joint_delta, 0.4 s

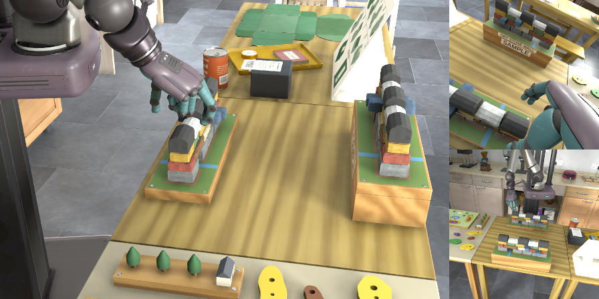R joints 112 35 64 128 -3 20 -33, 330 -214 162, -4 29 -96, 96 -26 -11, 76, tips 15 1 125, 24 92 126, 6 92 125, -10 41 64, -22 40 57. Torso joints 630. Base. Camera 332 -1174 627, 7 87 -49, 100 -8 0

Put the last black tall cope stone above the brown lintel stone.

R508355484479768607307501t500499500i500501500m500500500r500500501l501500502
